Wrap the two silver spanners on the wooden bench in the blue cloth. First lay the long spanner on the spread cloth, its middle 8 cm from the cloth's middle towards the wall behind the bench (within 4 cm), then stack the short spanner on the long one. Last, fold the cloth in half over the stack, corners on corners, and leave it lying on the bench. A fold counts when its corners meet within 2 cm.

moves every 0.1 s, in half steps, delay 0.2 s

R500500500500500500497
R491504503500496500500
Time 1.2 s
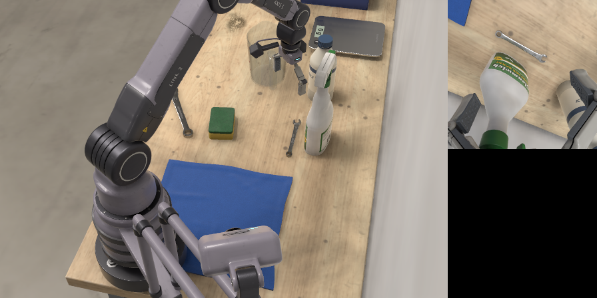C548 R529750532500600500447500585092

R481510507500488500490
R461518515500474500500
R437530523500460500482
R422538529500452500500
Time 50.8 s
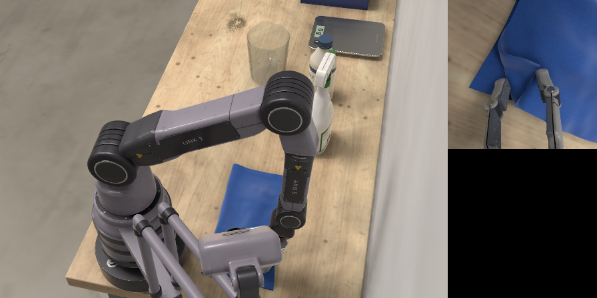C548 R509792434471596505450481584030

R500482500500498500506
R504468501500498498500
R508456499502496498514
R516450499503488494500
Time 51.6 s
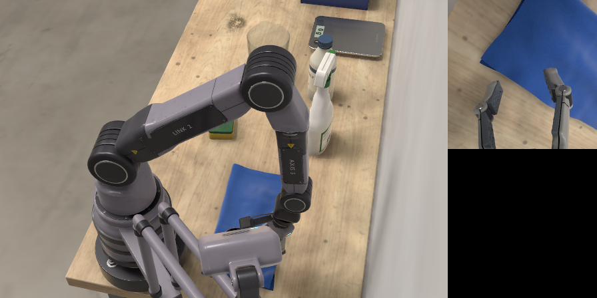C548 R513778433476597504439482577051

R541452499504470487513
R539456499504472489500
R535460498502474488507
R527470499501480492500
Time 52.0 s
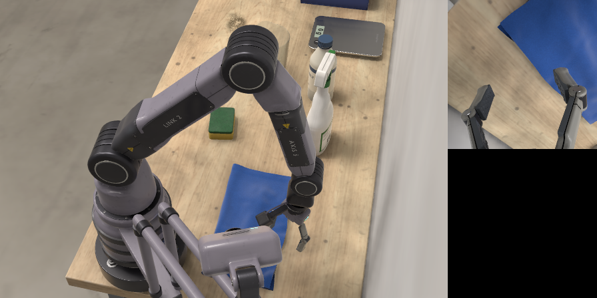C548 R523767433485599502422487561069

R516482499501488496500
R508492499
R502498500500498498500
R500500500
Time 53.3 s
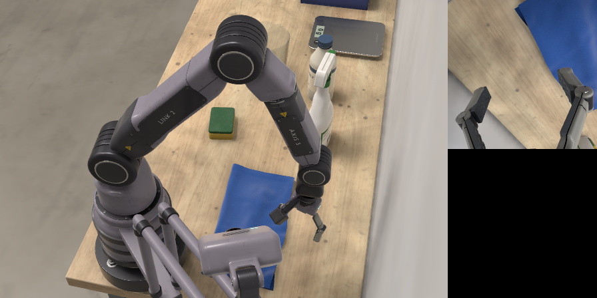C548 R528761432490600502414491549073

done
